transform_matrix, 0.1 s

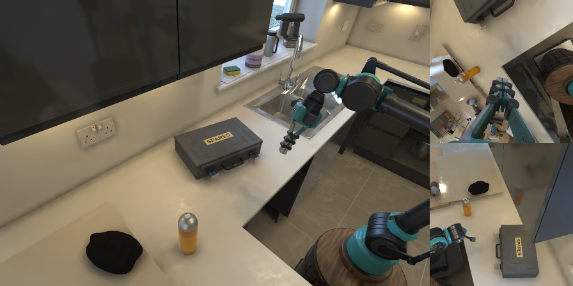R 627 136 306, 10 42 -90, -73 -58 -35, 0. Camera 378 796 864, 50 -58 -64, -72 -69 6
matrix: 0.675 -0.731 0.102 0.627 -0.696 -0.584 0.418 0.136 -0.246 -0.353 -0.903 0.306; gripper: 0.000

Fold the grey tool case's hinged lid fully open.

matrix: 0.719 -0.663 0.206 0.644 -0.691 -0.653 0.310 0.133 -0.071 -0.365 -0.928 0.283
